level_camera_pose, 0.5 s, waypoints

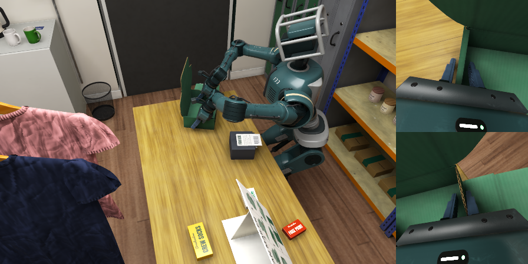R -17 1063 1368, -58 81 10, 17 0 99, 20. L -39 1061 1136, -54 84 -2, 18 14 97, 30. Base. Camera 1884, -1 70 71, 100 2 0
R496766592442581510517500599020 L490765534446584498518514597030 B500500500

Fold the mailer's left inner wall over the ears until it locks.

R496767592442581510517500599060 L490769534444583496516516597030
